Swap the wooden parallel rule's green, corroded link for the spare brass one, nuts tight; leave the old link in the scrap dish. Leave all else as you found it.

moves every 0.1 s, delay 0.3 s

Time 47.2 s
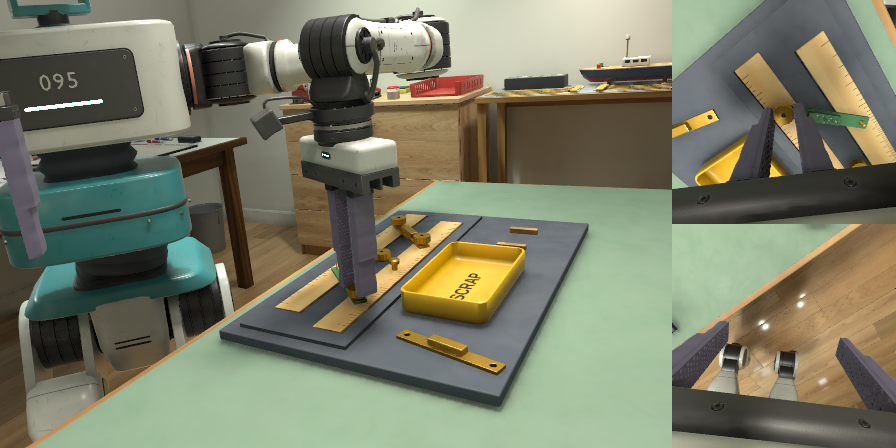C517 R418540359500600500404500472128e346484377 L505570398500600500440500580023e536506466

L499500499500442500500
L499500499500441500500
L499500499500441500500e500499500
L499500499500442500500
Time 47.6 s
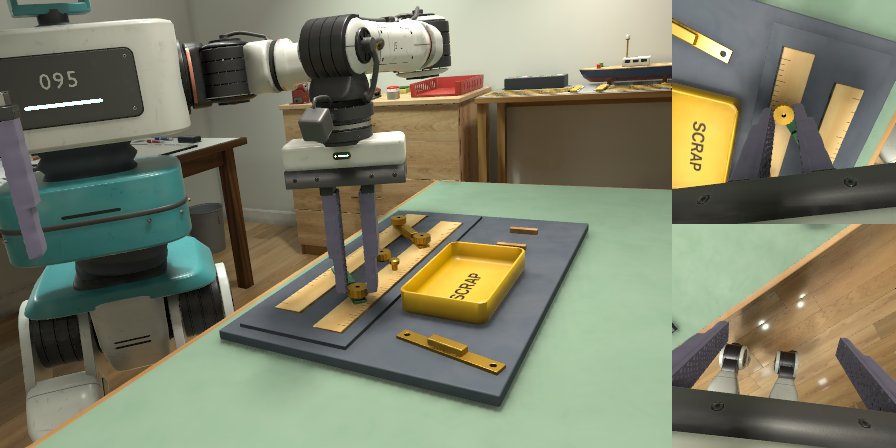C517 R418540359500600500404500472128e346484377 L504570398500600501400500504023e536506466

L499500499500442500500
L499500499500441500500e500497501
L500500499500441499500
L500500499500442499500
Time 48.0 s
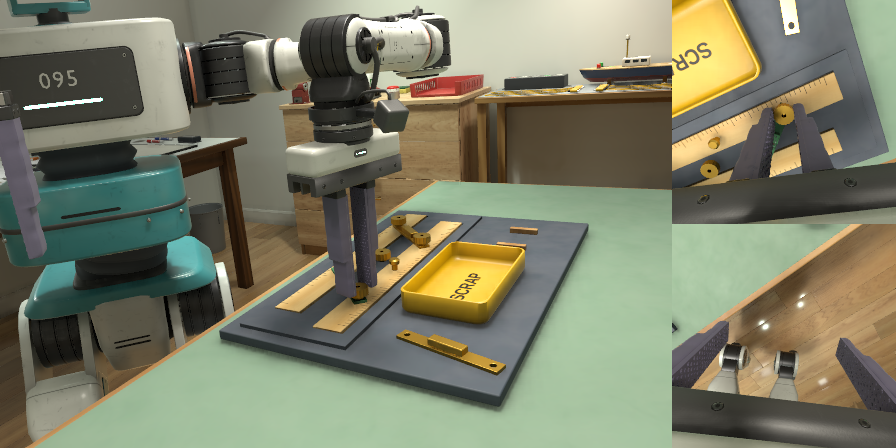C517 R418540359500600500404500472128e346483377 L504570398500600501433500426023e536505466

L500500499500442500500
L500500499500445500510
L500500499500466500508e500498500
L500500499500488500500
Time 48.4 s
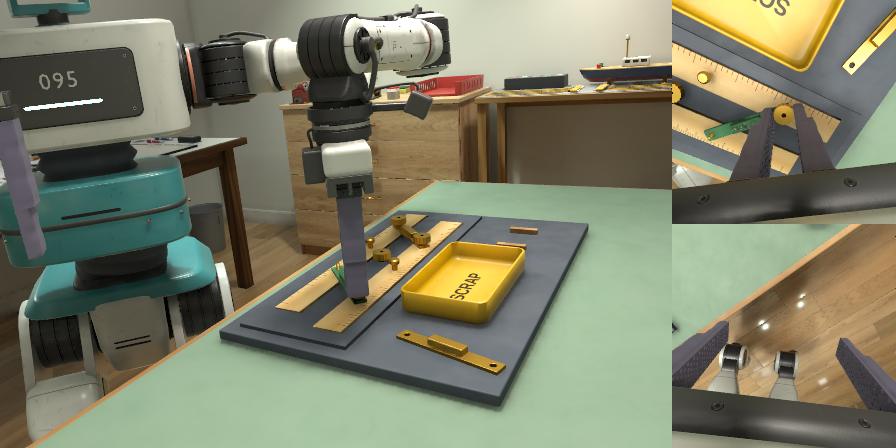C517 R418540359500600500404500472128e346484377 L504570398500600500515500401023e536505466

hold
L500500501500504500500
L500498501500525501500
L501497501500547501500
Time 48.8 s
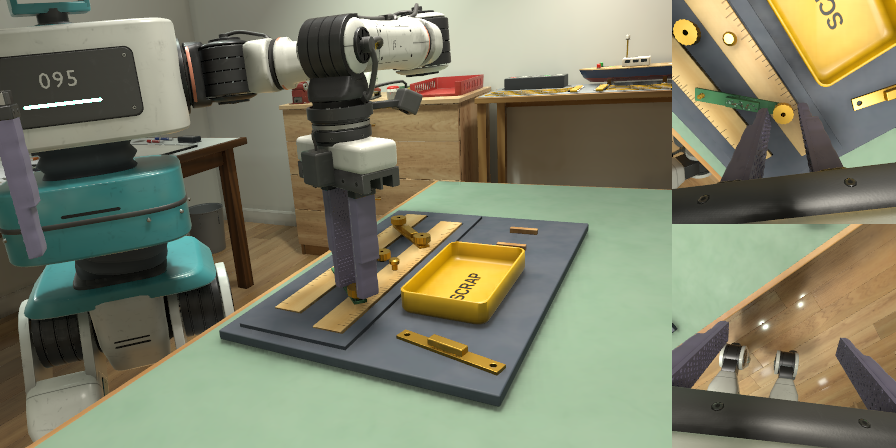C517 R418540359500600500404500472128e346483377 L504570398500600500554500416032e536504466

L501498500500556500500
L500500500500558500500e499498498
L500500500500559500500
L500499500499558500500
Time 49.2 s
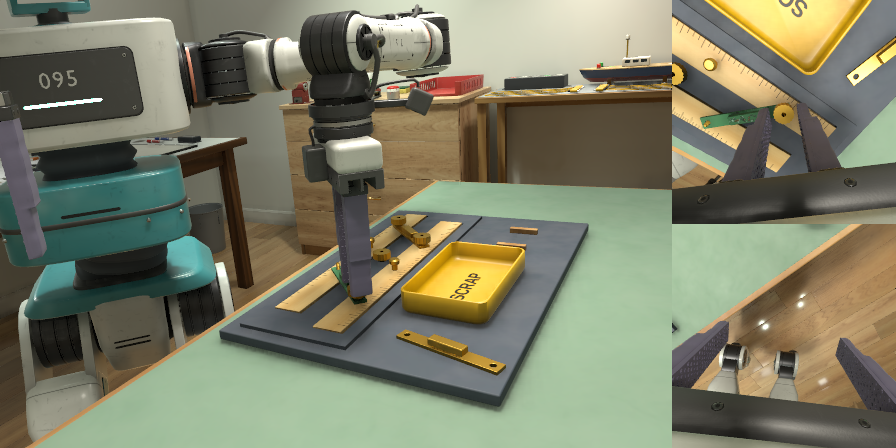C517 R418540359500600500404500472128e346483377 L504569398499600500510500401031e536505466

L500500500500558500500
L500501500500558500500e500498500
L500500500500559500500
L500499500500559500500
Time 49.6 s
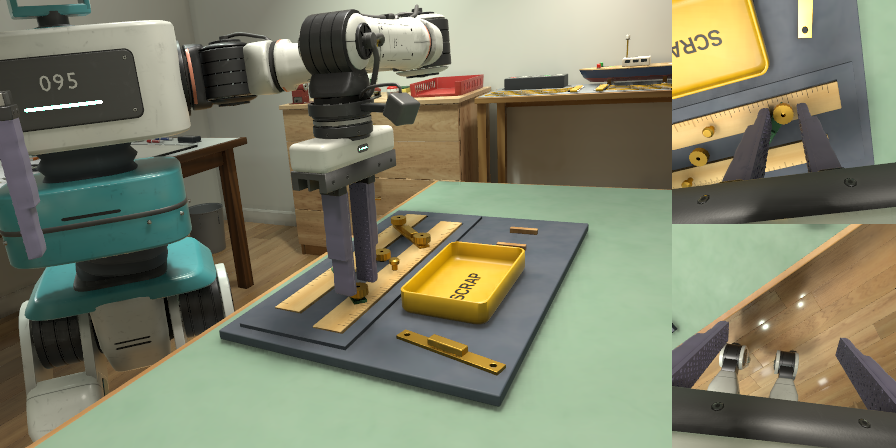C517 R418540359500600500404500472128e346484377 L504569398500600500430500429031e536505466

L500500500500558500500
L500500500500558500500
L500501500500558500500e500500500
L500500500499558500500
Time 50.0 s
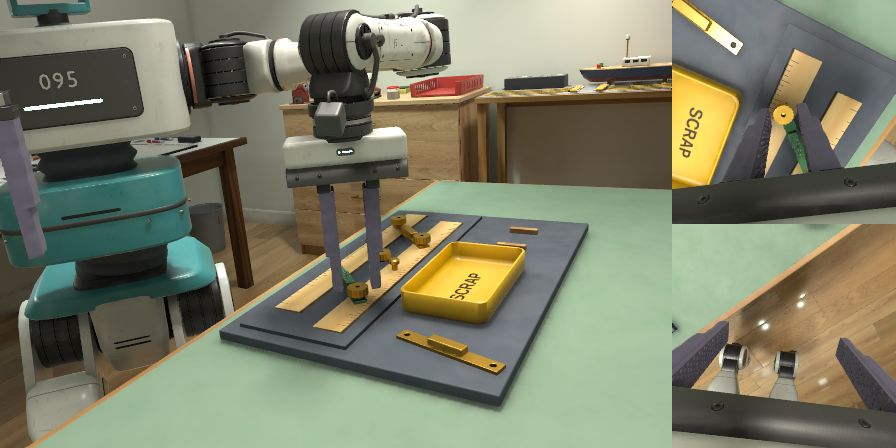C517 R418540359500600500404500472128e346484377 L504569398500600500400500510031e536505466

L500499500499558500500
L500500500500559500500e500500500
L500500500500559500500
L500500500500558500500
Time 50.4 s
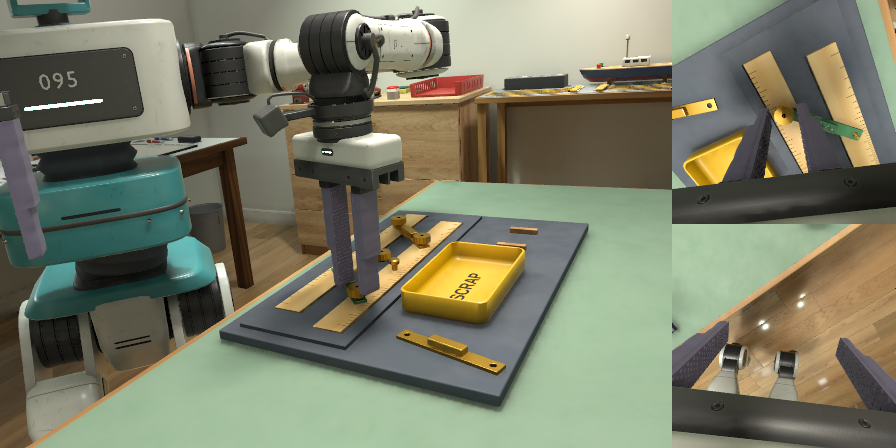C517 R418540359500600500404500472128e346484377 L504569398500600500444500583031e536506466

L500500500500558500500e500500500
L500500500500558500500
L500500500499558500500
L500501500499559500500e500500501
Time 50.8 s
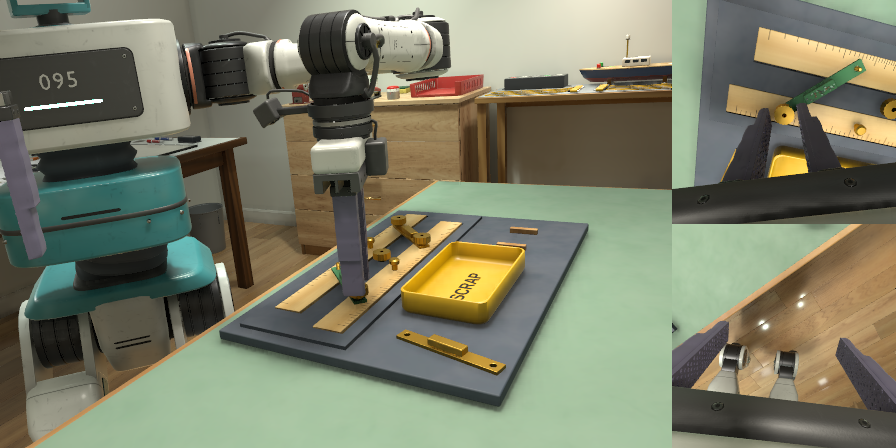C517 R418540359500600500404500472128e346484377 L504569398500600500528500596031e536506466

L500502500500559500500
L500503500500554500468
L500503500500533500500
L500501500500512500500
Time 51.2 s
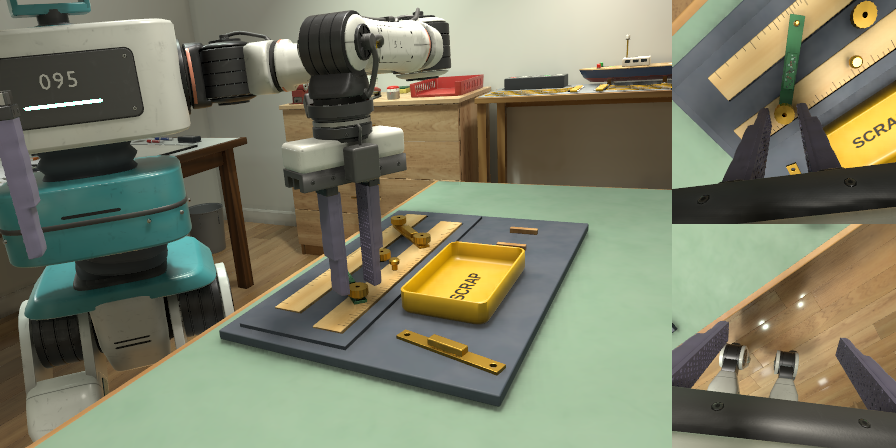C517 R418540359500600500404500472128e346484377 L504569398500600500592500539031e536506466

hold
hold
hold
hold
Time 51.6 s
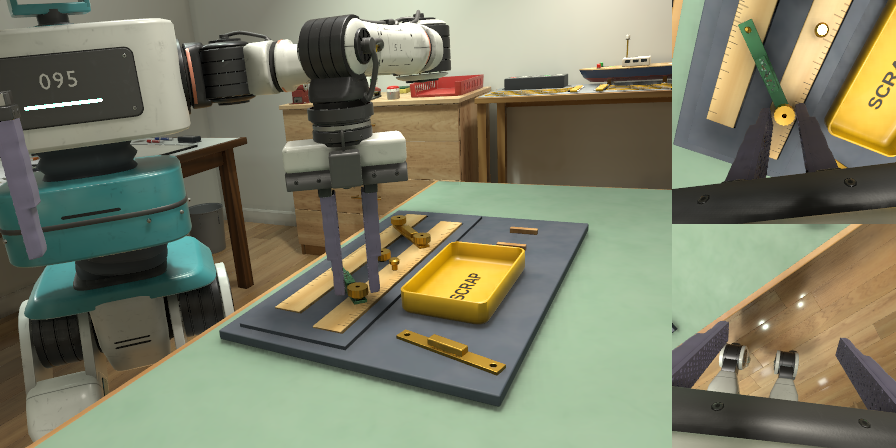C517 R418540359500600500404500472128e346484377 L504570398500600500600500498024e536507466

hold
L499500500500475501500e500497501
L499500500500451501500
L499500500500442500500
L499500500500442500500
Re500500501 L499500500500442500500e500497500
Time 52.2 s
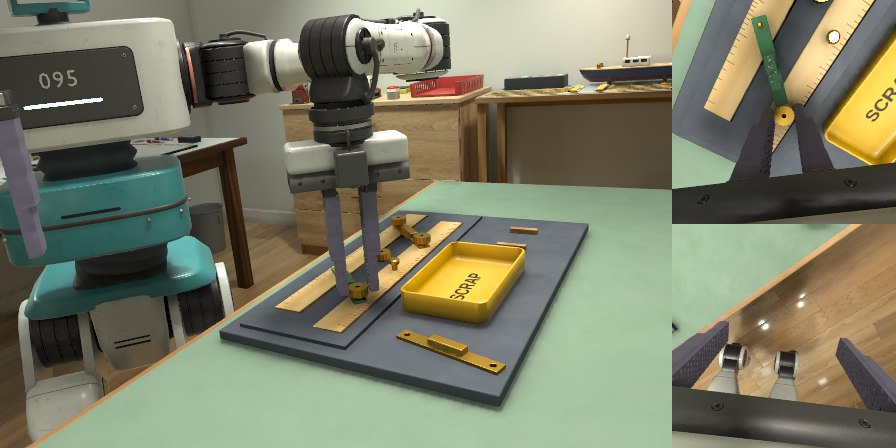C517 R418540359500600500404500472128e346483377 L504570398500600500597500524023e536506466

L499500500500441500500
L499500500500441500500
L499500500500442501500
L499500499500442501500e499498498
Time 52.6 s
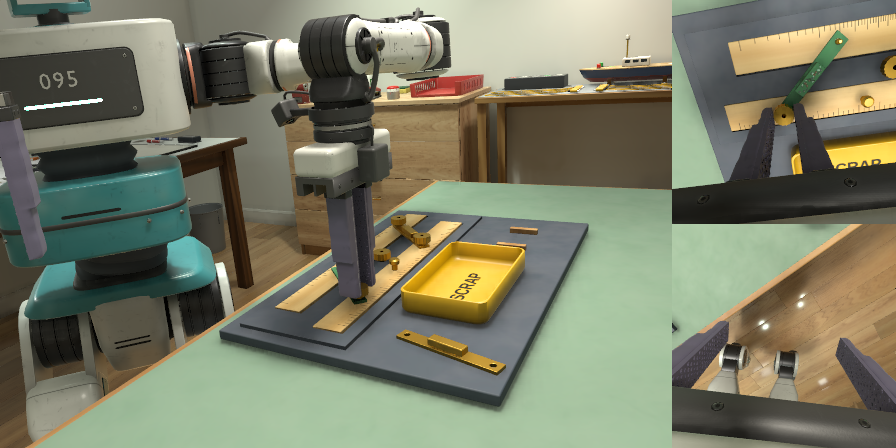C517 R418540359500600500404500472128e346483377 L505570398500600500544500590023e536506466

L499500499500441500500
L499500499500441500500
L499500499500442500500
L499500499500442500500e500498500
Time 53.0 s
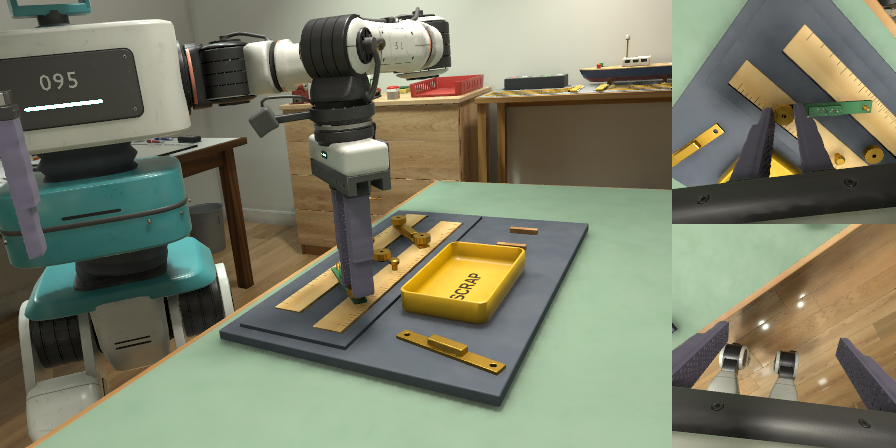C517 R418540359500600500404500472128e346483377 L505570398500600500458500591023e536506466

L499500499500441500500
L499500499500441500500
L499500499500442500500
L499500499500442500500e500498500
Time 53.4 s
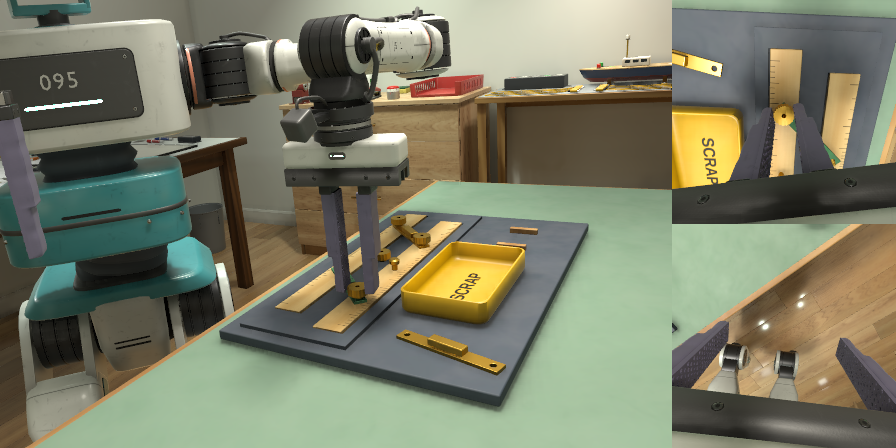C517 R418540359500600500404500472128e346483377 L504570398500600500403500525023e536506466

L500500499500441500500
L500499499500441500500
L500499499500442500500e500497501
L500499499500442500500
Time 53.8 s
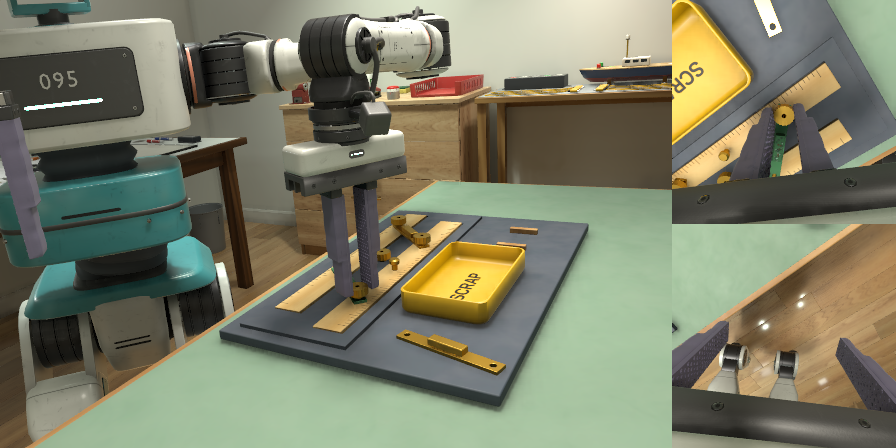C517 R418540359500600500404500472128e346483377 L504570398500600500419500441023e536505466

L500499499500441500500
L500499499500441500500
L500499499500446500510
L500499499500466500508
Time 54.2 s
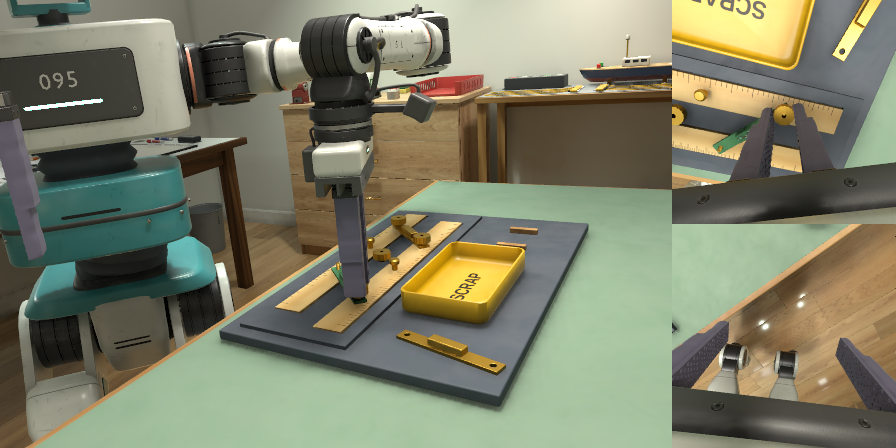C517 R418540359500600500404500472128e346483377 L504570398499600500494500400023e536505466

hold
L500499500500498500500
hold
hold
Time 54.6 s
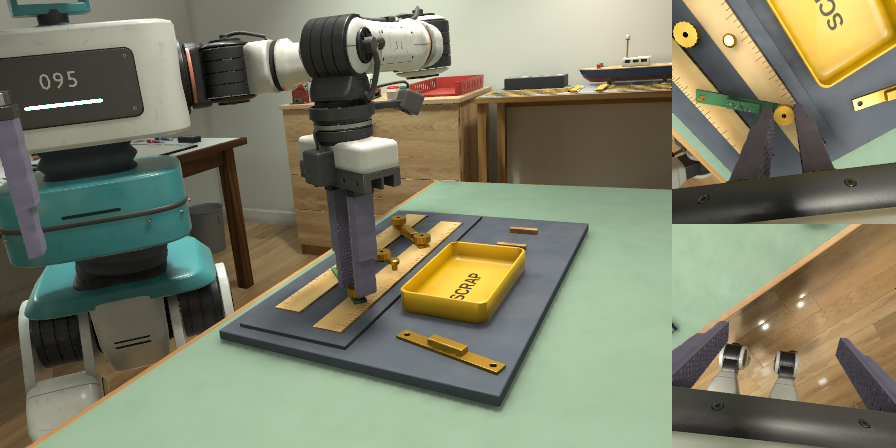C517 R418540359500600500404500472128e346483377 L504570398500600500555500416023e536505466

L500501500501505500500
L500499500500525500500e499496498
L500497500500546500500
L500497500500556500500
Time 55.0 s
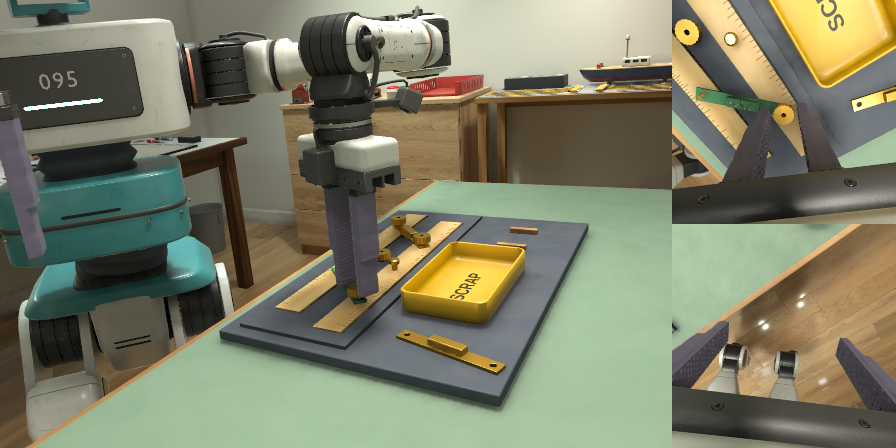C517 R418540359500600500404500472128e346483377 L504570398500600500554500416031e536505466

L500499500500559500500
L500500500500559500500e500500500
L500500501500558500500
L500500500500558500500
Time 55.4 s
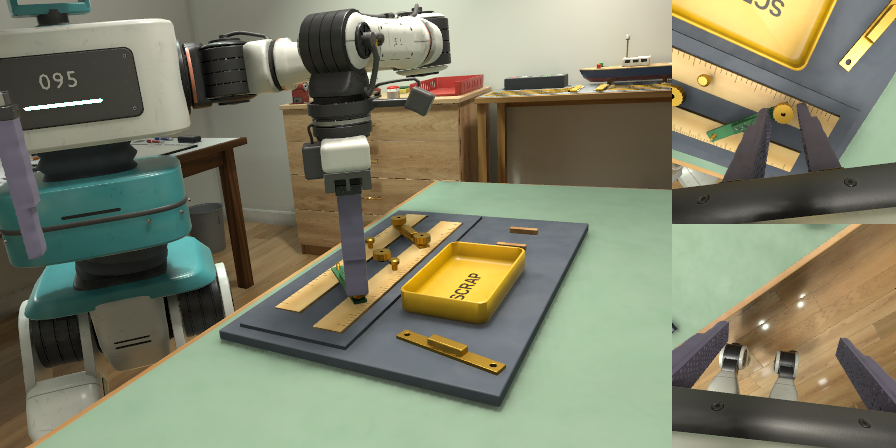C517 R418540359500600500404500472128e346483377 L504569398500600500489500401031e536505466

L500500500500559500500e500500500
L500501500500559500500
L500500500500558500500
L500500500500558500500e500500500
